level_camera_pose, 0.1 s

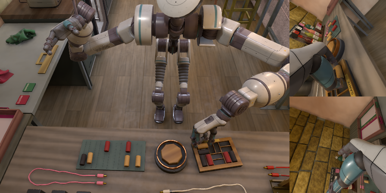R -369 526 724, 28 -15 -95, -89 32 -32, 119, tips 21 -14 152, 30 130 154, 6 130 155. L 235 934 442, 2 92 -38, 99 5 16, 28, tips 21 -25 153, 22 -92 155, 9 -56 79. Base. Camera 981, -3 78 62, 100 4 0
R408632431528485405411532468119t500500500i500500500m500500500 L559733360502592462599505516028t500500500i500500500m500500500 B500500500

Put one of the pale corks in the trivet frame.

L559733360501592462599505516027t500501500i500499500m500501501
